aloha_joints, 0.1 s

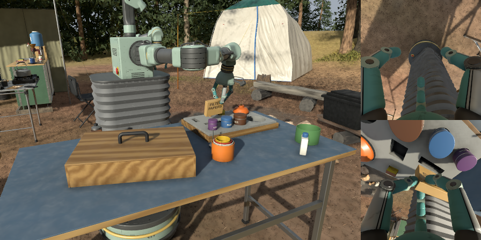R joints 95 81 -94 116 -109 100 0, 369 -386 155, -2 23 -97, -100 -5 1, 18, tips 0 -15 145, 16 9 146, -16 9 146. L joints 114 83 -93 132 -121 129 -12, 303 385 241, 0 0 -100, 96 -28 0, 85, tips 0 51 147, 44 -26 146, -44 -25 147. Torso joints 355. Base. Camera -294 -1436 462, 37 87 -32, 92 -39 -2
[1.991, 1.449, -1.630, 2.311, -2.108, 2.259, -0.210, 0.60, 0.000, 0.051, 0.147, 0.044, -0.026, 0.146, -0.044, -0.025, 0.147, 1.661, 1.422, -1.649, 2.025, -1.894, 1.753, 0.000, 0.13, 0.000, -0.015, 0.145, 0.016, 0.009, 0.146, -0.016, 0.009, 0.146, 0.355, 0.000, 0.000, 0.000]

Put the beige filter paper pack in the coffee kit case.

[1.992, 1.450, -1.630, 2.311, -2.108, 2.260, -0.211, 0.61, 0.000, 0.051, 0.147, 0.044, -0.026, 0.146, -0.044, -0.025, 0.147, 1.629, 1.426, -1.678, 2.028, -1.889, 1.677, 0.023, 0.03, 0.000, -0.005, 0.139, -0.006, 0.002, 0.134, 0.006, 0.001, 0.134, 0.354, 0.000, 0.000, 0.000]
